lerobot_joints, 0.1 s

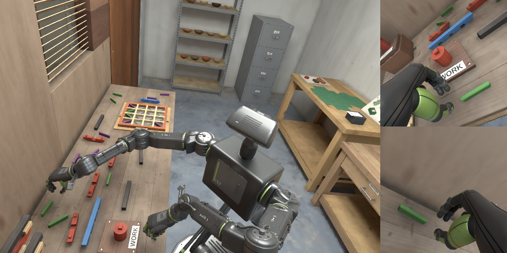R joints 77 50 -73 68 34 -73 70, 648 -487 79, 14 -16 -98, 65 -73 21, 20, tips 14 29 124, 24 64 125, 7 65 125, -10 40 66, -21 39 60. L joints 109 15 -110 115 63 -54 77, 411 -67 78, -1 0 -100, -81 59 1, 21, tips 15 -29 125, 23 -65 125, 6 -65 125, -10 -41 66, -21 -39 59. Torso joints 372. Base. Camera 794 377 984, -61 -58 -54, -75 65 14
{"right_j1.pos": 77.2, "right_j2.pos": 50.3, "right_j3.pos": -73.2, "right_j4.pos": 68.0, "right_j5.pos": 34.4, "right_j6.pos": -73.4, "right_j7.pos": 70.1, "right_grip.pos": 21, "right_thumb_x.pos": 14.4, "right_thumb_y.pos": 29.3, "right_thumb_z.pos": 124.1, "right_index_x.pos": 23.7, "right_index_y.pos": 64.1, "right_index_z.pos": 124.9, "right_middle_x.pos": 6.7, "right_middle_y.pos": 65.2, "right_middle_z.pos": 125.0, "right_ring_x.pos": -9.7, "right_ring_y.pos": 40.3, "right_ring_z.pos": 66.1, "right_little_x.pos": -21.2, "right_little_y.pos": 39.2, "right_little_z.pos": 59.7, "left_j1.pos": 109.3, "left_j2.pos": 15.2, "left_j3.pos": -110.3, "left_j4.pos": 114.9, "left_j5.pos": 63.0, "left_j6.pos": -54.0, "left_j7.pos": 77.3, "left_grip.pos": 22, "left_thumb_x.pos": 14.9, "left_thumb_y.pos": -28.7, "left_thumb_z.pos": 124.8, "left_index_x.pos": 23.4, "left_index_y.pos": -64.6, "left_index_z.pos": 125.4, "left_middle_x.pos": 5.9, "left_middle_y.pos": -65.0, "left_middle_z.pos": 125.2, "left_ring_x.pos": -9.7, "left_ring_y.pos": -40.6, "left_ring_z.pos": 66.2, "left_little_x.pos": -20.9, "left_little_y.pos": -39.1, "left_little_z.pos": 59.4, "t1.pos": 371.8, "forward.pos": 0.0, "left.pos": 0.0, "turn_left.pos": 0.0}

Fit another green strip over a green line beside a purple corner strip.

{"right_j1.pos": 77.2, "right_j2.pos": 49.9, "right_j3.pos": -73.2, "right_j4.pos": 67.5, "right_j5.pos": 34.4, "right_j6.pos": -73.2, "right_j7.pos": 70.0, "right_grip.pos": 21, "right_thumb_x.pos": 14.6, "right_thumb_y.pos": 29.2, "right_thumb_z.pos": 124.0, "right_index_x.pos": 23.7, "right_index_y.pos": 64.2, "right_index_z.pos": 124.8, "right_middle_x.pos": 6.7, "right_middle_y.pos": 65.3, "right_middle_z.pos": 125.0, "right_ring_x.pos": -9.7, "right_ring_y.pos": 40.1, "right_ring_z.pos": 65.4, "right_little_x.pos": -21.0, "right_little_y.pos": 39.2, "right_little_z.pos": 59.8, "left_j1.pos": 109.3, "left_j2.pos": 14.8, "left_j3.pos": -110.2, "left_j4.pos": 114.7, "left_j5.pos": 62.9, "left_j6.pos": -54.2, "left_j7.pos": 77.6, "left_grip.pos": 22, "left_thumb_x.pos": 15.0, "left_thumb_y.pos": -28.7, "left_thumb_z.pos": 124.8, "left_index_x.pos": 23.4, "left_index_y.pos": -64.6, "left_index_z.pos": 125.4, "left_middle_x.pos": 5.8, "left_middle_y.pos": -65.1, "left_middle_z.pos": 125.2, "left_ring_x.pos": -9.7, "left_ring_y.pos": -40.6, "left_ring_z.pos": 65.5, "left_little_x.pos": -21.0, "left_little_y.pos": -39.2, "left_little_z.pos": 58.8, "t1.pos": 371.8, "forward.pos": 0.0, "left.pos": -0.1, "turn_left.pos": 0.0}
